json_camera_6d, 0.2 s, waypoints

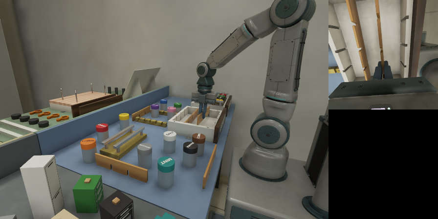R 190 31 853, -2 96 29, 90 14 -40, 5. Base. Camera 363, 2 -95 -30
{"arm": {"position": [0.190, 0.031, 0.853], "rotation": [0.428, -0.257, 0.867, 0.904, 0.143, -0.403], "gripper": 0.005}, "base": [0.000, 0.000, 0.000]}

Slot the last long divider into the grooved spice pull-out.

{"arm": {"position": [0.190, 0.033, 0.853], "rotation": [0.420, -0.268, 0.867, 0.907, 0.142, -0.396], "gripper": 0.000}, "base": [0.000, 0.000, 0.000]}
